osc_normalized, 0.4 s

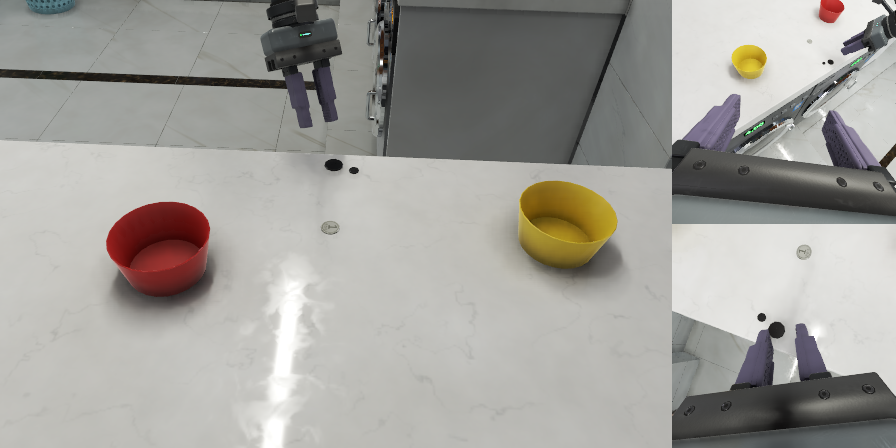R 633 -71 1237, 47 26 -84, 49 -87 0, 28. L 502 356 1452, 57 -54 -62, -69 -72 -1, 94. Base. Camera 1319 -21 1677, -73 -2 -69, -5 100 2

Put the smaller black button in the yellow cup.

[0.096, 0.267, -0.163, 0.000, 0.000, 0.000, 0.41, 0.000, 0.000, 0.000, 0.000, 0.000, 0.000, -1.00, 0.000, 0.000, 0.000]
